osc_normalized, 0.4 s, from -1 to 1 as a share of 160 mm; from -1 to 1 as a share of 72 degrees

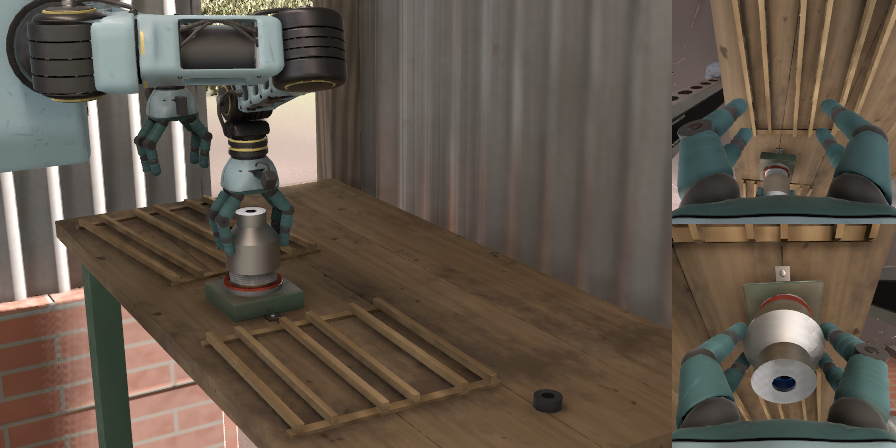R 374 -13 107, 0 0 -100, -100 1 0, 73, tips 19 -44 131, 19 44 131, -19 44 131, -19 -45 131. L 357 286 170, 0 -1 -100, 99 13 0, 76, tips 19 46 131, 19 -46 131, -19 -46 131, -19 46 132. Base. Camera -206 -1428 599, 44 85 -29, 89 -46 -2

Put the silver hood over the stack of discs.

[0.002, -0.001, -0.087, 0.000, 0.000, 0.000, -0.03, 0.000, 0.000, 0.000, 0.000, 0.000, 0.000, 0.000, 0.000, 0.000, 0.000, 0.000, 0.000, 0.000, 0.000, 0.000, 0.000, 0.000, 0.000, -0.38, 0.000, 0.000, 0.000, 0.000, 0.000, 0.000, 0.000, 0.000, 0.000, 0.000, 0.000, 0.000, 0.000, 0.000, 0.000]
